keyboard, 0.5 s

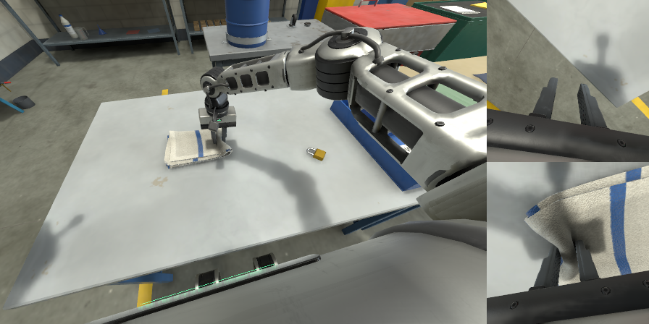R -88 427 413, -7 100 -1, -97 -8 -21, 23. L -516 304 118, -20 97 13, 64 24 -73, 31. Base. Head -14 54. Camera 453, 0 81 59, 100 0 0

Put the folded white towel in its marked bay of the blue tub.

R> a10 s3 x16
